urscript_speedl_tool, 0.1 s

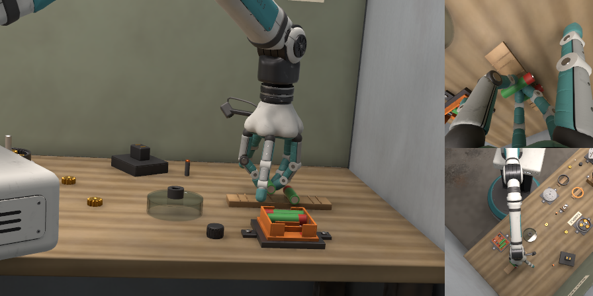R 108 327 1239, 0 100 4, 99 0 12, 14, tips 0 -16 146, 100 -33 140, 8 12 146, -8 12 146, -99 -32 140. Base. Camera 372, 1 21 98, 100 -7 0

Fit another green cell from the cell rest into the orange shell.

speedl(in_tool([-0.042, 0.009, -0.145, -0.27, 0.29, -0.68]), a=5)
rq_move(255)
set_thumb([0.000, 0.000, 0.000])
set_index([0.000, 0.000, 0.000])
set_middle([0.000, 0.000, 0.000])
set_ring([0.000, 0.000, 0.000])
set_little([0.020, 0.006, 0.012])
set_base([0.000, 0.000, 0.00])
